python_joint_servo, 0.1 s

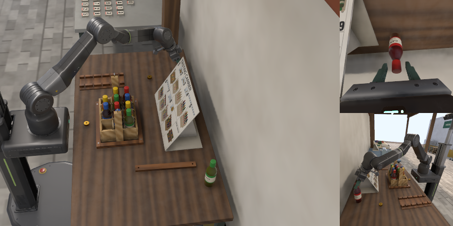R joints -33 66 40 -19 50 40, 801 336 156, 48 1 -88, -3 100 0, 50. Torso joints 484. Base. Camera 438 -1366 1500, 13 69 -71, 99 -14 4
arm.servo_j([-0.570, 1.158, 0.698, -0.330, 0.877, 0.702])
arm.gripper.move(0.050)
torso.move(0.484)
base.move(0.000, 0.000, 0.000)

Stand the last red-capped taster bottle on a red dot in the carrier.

arm.servo_j([-0.568, 1.156, 0.701, -0.322, 0.871, 0.699])
arm.gripper.move(0.010)
